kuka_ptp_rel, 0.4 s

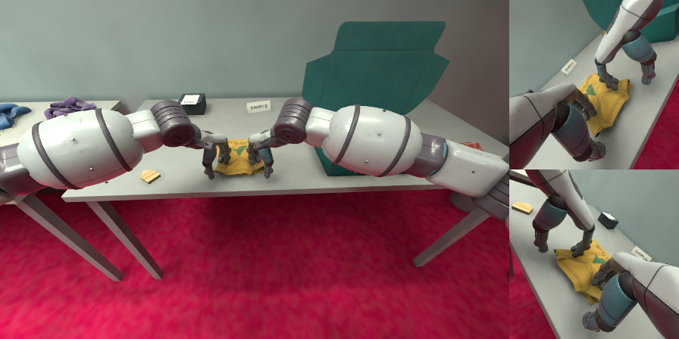R joints 104 44 -76 109 53 -67 43, 768 -75 33, 0 0 -100, 91 40 0, 62, tips 21 17 153, 30 99 154, 6 99 155. L joints 109 45 -81 108 57 -61 39, 775 74 36, 1 0 -100, -88 48 -1, 61, tips 21 -17 154, 30 -99 155, 6 -99 155. Torso joints 334. Base. Head -5 42. Camera 247 -7 490, 74 -7 -67, -9 -100 0

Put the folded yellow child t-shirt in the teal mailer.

R: PTP_REL {A1 -0.29, A2 -0.01, A3 -0.06, A4 -0.07, A5 -0.29, A6 0.21, A7 0.03}
R: GRIP(62.3)
L: PTP_REL {A1 -0.10, A2 -0.02, A3 -0.02, A4 -0.03, A5 -0.10, A6 0.07, A7 0.01}
L: GRIP(61.8)
